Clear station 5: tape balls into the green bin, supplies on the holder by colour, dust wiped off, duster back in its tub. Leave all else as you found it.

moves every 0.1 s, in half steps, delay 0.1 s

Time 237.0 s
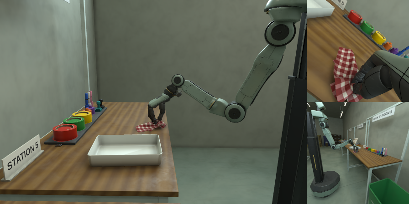C512 R503594545500600501400500495000t519547649i527562651m505559650r484559646e604571518

R499506439
R493508442
R486508447
R471508467
R457506489
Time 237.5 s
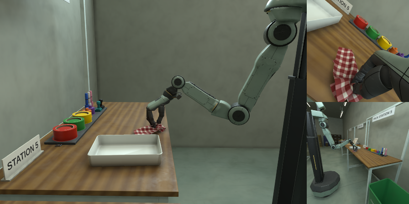C512 R500594531500600501400500495000t519547649i527562651m505559650r484559646e605572513

R461506516
R476508541
R490506553
R500506557
R501506559
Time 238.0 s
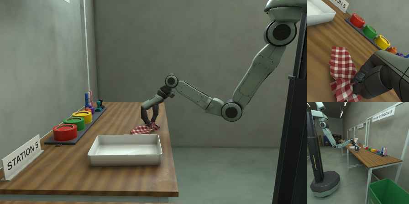C512 R494594539500600500400500495000t519547649i527562651m505559650r484559646e598569516

R502506557
R500506557
R500506557
R501506559
R502506555
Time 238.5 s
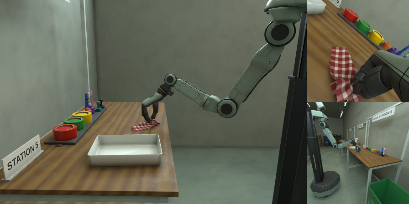C512 R494594555500600500400500495000t519547649i527562651m505559650r484559646e595566523

R501506533
hold
hold
hold
R492484472
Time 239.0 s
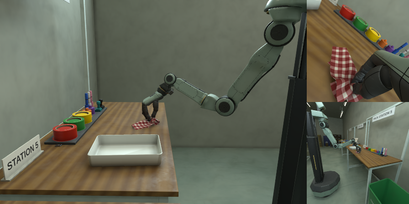C512 R494594561500600500400500495000t519547649i527562651m505559650r484559646e594565527

R481464440
R473448421
R473438411
R470436404
R468436402
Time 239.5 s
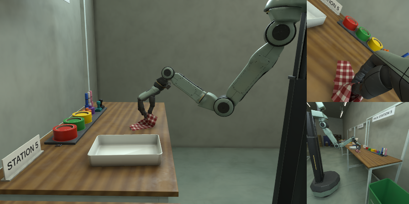C512 R488582542500600501400500495000t519547649i527562651m505558650r484559646e590564521

R468436402
R467436400
R467436398
R469436398
R469436398
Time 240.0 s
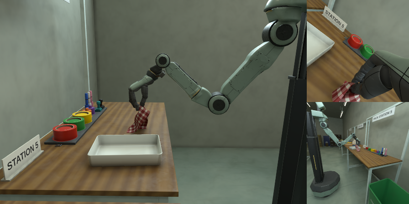C512 R479564514501600501400501495000t519547649i527562651m505558650r484559646e578558511

R467440396
R465450394
R466460390
R465474385
R463486383
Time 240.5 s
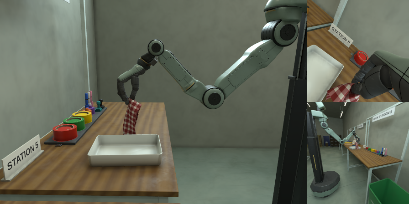C512 R469550484501600501400501495000t519547649i527562651m505558650r484559646e565548497

R463494383
R465498385498502502500
R470502402
R477502426
R488500462
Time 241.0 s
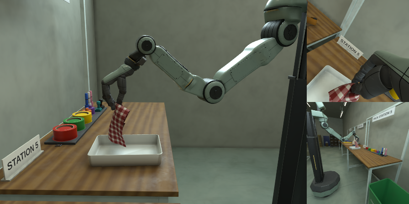C512 R460549454502600500400502496000t519547649i527562651m505558650r484559646e559538480

R495500491
R499502504500500502500
hold
hold
R500500500
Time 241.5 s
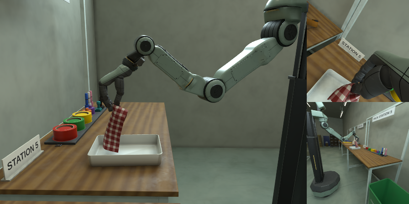C512 R459549451500600500400500496000t519547649i527562651m505558650r484559646e559536478

hold
hold
hold
hold
hold
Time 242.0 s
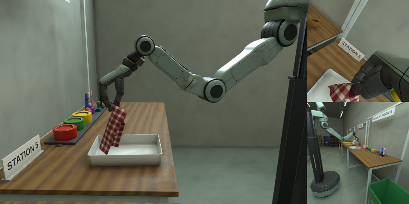C512 R459549451500600500400500496000t519547649i527562651m505558650r484559646e559536478

hold
hold
hold
hold
hold
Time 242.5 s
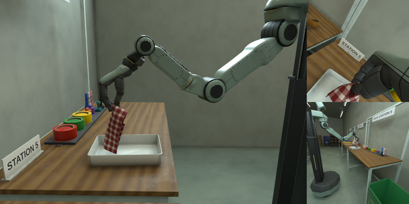C512 R459549451500600500400500496000t519547649i527562651m505558650r484559646e559536478

hold
hold
hold
hold
hold
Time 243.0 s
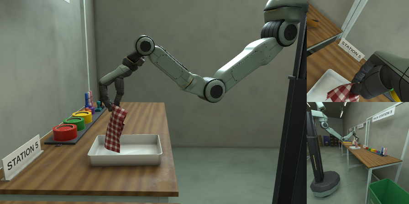C512 R459549451500600500400500496000t519547649i527562651m505558650r484559646e559536478

hold
hold
hold
hold
hold
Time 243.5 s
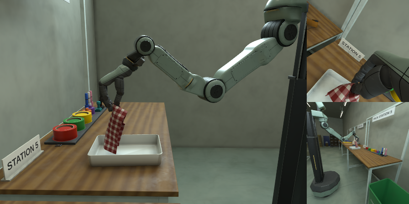C512 R459549451500600500400500496000t519547649i527562651m505558650r484559646e559536478

hold
hold
hold
hold
hold
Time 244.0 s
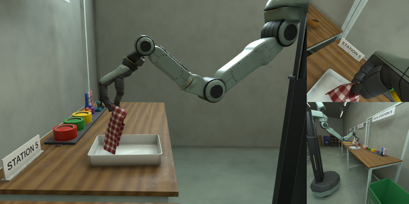C512 R459549451500600500400500496000t519547649i527562651m505558650r484559646e559536478

hold
hold
hold
hold
hold
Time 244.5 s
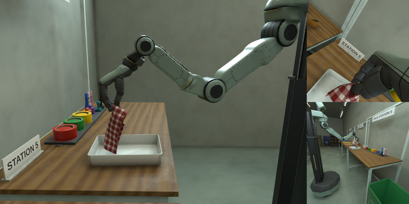C512 R459549451500600500400500496000t519547649i527562651m505558650r484559646e559536478

hold
hold
hold
hold
hold
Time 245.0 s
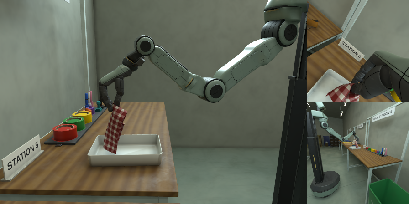C512 R459549451500600500400500496000t519547649i527562651m505558650r484559646e559536478

hold
hold
hold
hold
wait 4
R502530500
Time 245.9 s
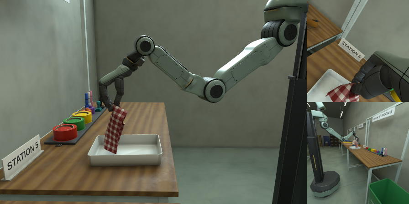C512 R459549451500600500400500496000t519547649i527562651m505558650r484559646e559536478

R504564501
R516578502
R528576502500500502500
R540572504
R546566503
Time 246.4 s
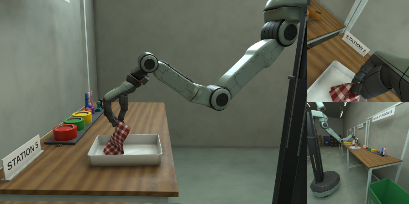C512 R463566451500600500400500496000t519547649i527562651m505558650r484559646e566545480

R550562502
R550562502
R550562504
R546560503
R530554503
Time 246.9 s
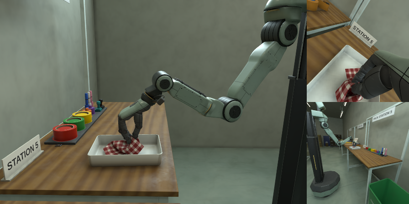C512 R477584452499600500400499496000t519547649i527562651m505558650r484559646e581559483

R516544502
R506526501
hold
hold
hold
R500498500t504529488i499480492
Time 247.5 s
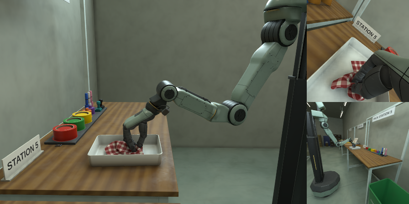C512 R480592452500600500400500496000t519547649i527562651m505558650r484559646e587563484

Rt502518492i500491496m501501498r499507501
R500498500t501494499i501511501m500515501r499518501
Rt501479500i502521500m500528501r500528500
Rt501476500i500525500m500524501
Ri500517499m500513499
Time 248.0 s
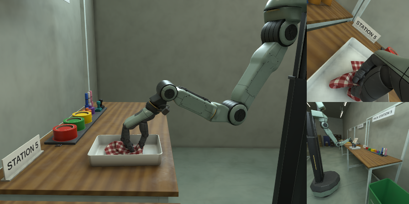C512 R480591452500600500400500496021t520536649i527574651m505578650r483580646e587563484

Rt500493499i500510499m500507499r500505499
Rt500499500m500504500
hold
Rr500501500
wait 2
R500468500t500497500i500503500m500503500r500503500
